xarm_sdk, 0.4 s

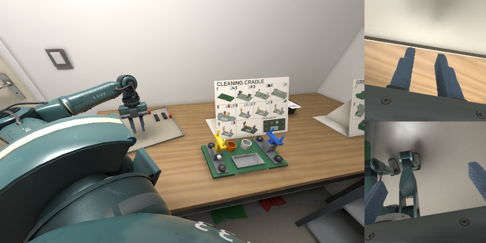R 329 -319 321, 0 0 -100, 0 -100 0, 110. L 211 524 94, -8 -19 -98, 94 -34 -1, 28. Base. Head 49 37. Camera 86 66 466, 52 61 -60, 76 -65 0
right.set_servo_cartesian([329.0, -318.7, 321.2, -180.0, 0.0, 0.0])
right.set_gripper_position(850)
left.set_servo_cartesian([211.4, 524.0, 94.2, -179.7, 11.7, 69.9])
left.set_gripper_position(218)
base.move(0.0, 0.0, 0.0)
head.move(49.4, 37.2)

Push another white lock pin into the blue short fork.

right.set_servo_cartesian([328.9, -318.6, 321.6, -180.0, 0.0, 0.0])
left.set_servo_cartesian([116.4, 586.9, 65.6, -179.8, 20.9, 72.3])
base.move(0.2, 0.0, 0.0)
